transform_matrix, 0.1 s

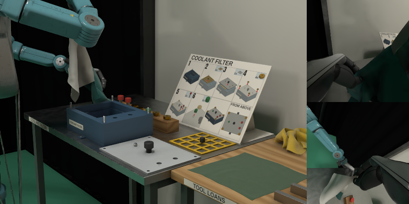R 424 -34 364, 0 0 -100, 71 71 0, 0, tips 14 45 122, 21 56 126, 5 52 124. L 569 26 97, 8 -72 -69, -97 9 -20, 0, tips 15 -42 123, 21 -55 125, 4 -53 123. Base. Camera -447 -1663 511, 60 76 -24, 79 -62 0
right matrix: -0.706 0.709 -0.003 0.424 0.709 0.706 -0.003 -0.034 0.000 -0.004 -1.000 0.364; gripper: 0.000; thumb: 0.014 0.045 0.122; index: 0.021 0.056 0.126; middle: 0.005 0.052 0.124
left matrix: -0.210 -0.975 0.075 0.569 -0.687 0.092 -0.720 0.026 0.695 -0.203 -0.689 0.097; gripper: 0.000; thumb: 0.015 -0.042 0.123; index: 0.021 -0.055 0.125; middle: 0.004 -0.053 0.123
base: 0.000 0.000 0.000

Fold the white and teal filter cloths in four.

right matrix: -0.706 0.708 -0.010 0.424 0.709 0.706 0.003 -0.035 0.009 -0.005 -1.000 0.366; thumb: 0.017 0.054 0.118; index: 0.020 0.045 0.121; middle: 0.005 0.051 0.123
left matrix: -0.212 -0.974 0.077 0.570 -0.690 0.093 -0.718 0.026 0.692 -0.205 -0.692 0.096; thumb: 0.017 -0.053 0.118; index: 0.020 -0.045 0.121; middle: 0.004 -0.052 0.123
